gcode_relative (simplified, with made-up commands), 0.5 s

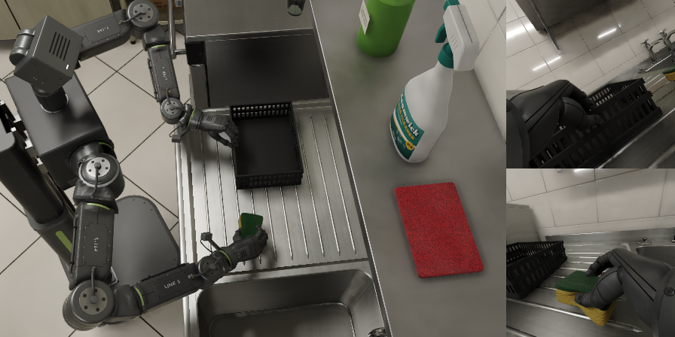R 362 -437 50, 49 61 -62, 86 -47 20, 36, tips 15 12 105, 17 58 105, 3 63 106, -11 61 103, -23 58 92. L 450 -181 77, 37 -56 -74, -64 43 -64, 3, tips 13 -31 104, 17 -49 105, 3 -44 105, -11 -42 102, -22 -43 92. Camera 70 -890 1348, 27 41 -87, 86 -51 2

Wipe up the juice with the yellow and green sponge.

T1 G91 G1 X-4.7 Y5.4 Z-15.6 A0.1 B-0.1 C1.5 S20.8
T2 G91 G1 X0.0 Y0.0 Z0.0 A0.0 B0.0 C0.0 S0.0
T2 M100 (index) 0.0 1.2 -1.0
T2 M100 (little) -1.6 -2.3 -0.1
